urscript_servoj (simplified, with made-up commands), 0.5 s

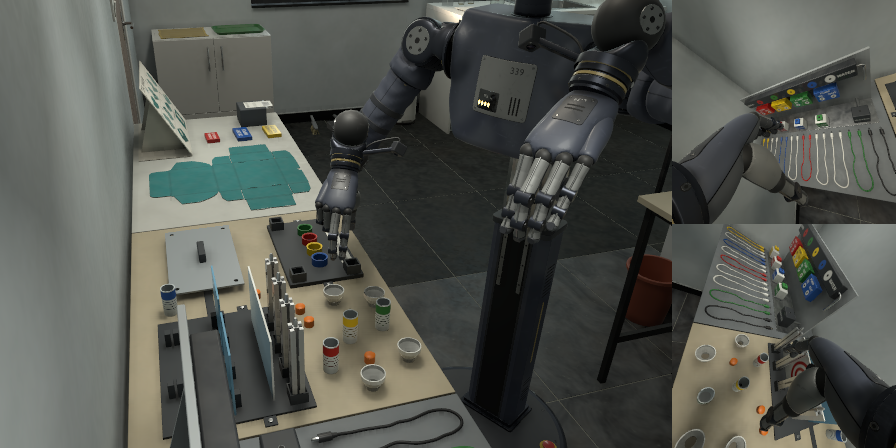R joints 19 26 -27 126 30 -89 12, 456 -115 1042, 0 0 -100, 86 51 0, 96, tips 15 -12 123, 23 106 124, 6 106 125, -10 40 66, -21 39 60. L joints 99 58 -72 92 75 -84 33, 599 330 1325, 0 0 -100, -100 0 0, 96, tips 15 12 123, 21 -106 124, 4 -106 125, -13 -107 122, -28 -104 102. Torso joints 850. Base. Camera 1203 595 1638, -63 -62 -48, -70 71 1
right: servoj([0.3255, 0.4574, -0.4739, 2.1980, 0.5252, -1.5549, 0.2149])
right: rq_move(0)
right: set_thumb([0.015, -0.012, 0.123])
right: set_index([0.023, 0.106, 0.124])
right: set_middle([0.006, 0.106, 0.125])
right: set_ring([-0.010, 0.040, 0.066])
right: set_little([-0.021, 0.039, 0.060])
left: servoj([1.7297, 1.0113, -1.2616, 1.6090, 1.3141, -1.4725, 0.5715])
left: rq_move(0)
left: set_thumb([0.015, 0.012, 0.123])
left: set_index([0.021, -0.106, 0.124])
left: set_middle([0.004, -0.106, 0.125])
left: set_ring([-0.013, -0.107, 0.122])
left: set_little([-0.028, -0.104, 0.102])
set_torso([0.850])
set_base([0.000, 0.000, 0.0000])

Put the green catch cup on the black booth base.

right: servoj([0.2621, 0.4546, -0.5086, 2.2272, 0.4634, -1.5216, 0.2341])
right: rq_move(46)
right: set_thumb([0.015, 0.000, 0.124])
right: set_index([0.024, 0.090, 0.126])
right: set_middle([0.006, 0.094, 0.125])
left: servoj([1.7304, 1.0124, -1.2610, 1.6105, 1.3147, -1.4734, 0.5719])
set_base([0.000, 0.000, -0.0004])
